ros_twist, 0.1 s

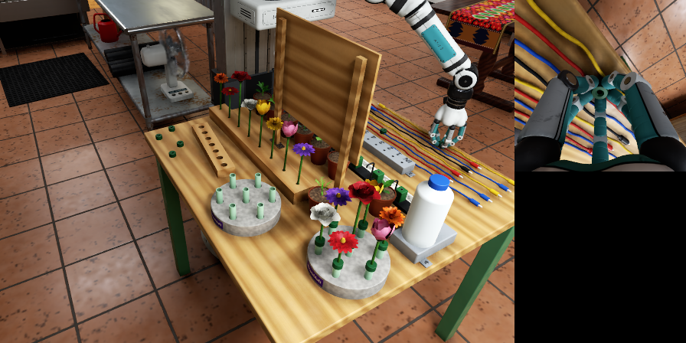R 604 412 815, 0 0 -100, 100 -8 0, 18, tips 0 -18 146, 16 -5 146, 10 14 146, -10 14 147, -17 -5 146. Base. Camera 1276 -750 1578, -68 40 -61, 50 87 1

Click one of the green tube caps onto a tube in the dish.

twist: {linear: {x: 0.000, y: 0.000, z: 0.000}, angular: {x: 0.00, y: 0.00, z: 0.00}}
gripper: {position: 0.004}
thumb: {thumb_x: 0.000, thumb_y: 0.000, thumb_z: 0.000}
index: {index_x: 0.000, index_y: 0.000, index_z: 0.000}
middle: {middle_x: -0.003, middle_y: 0.011, middle_z: 0.011}
ring: {ring_x: 0.000, ring_y: 0.000, ring_z: 0.000}
little: {little_x: 0.000, little_y: 0.000, little_z: 0.000}
cmd_vel: {linear: {x: 0.000, y: 0.000}, angular: {z: 0.00}}
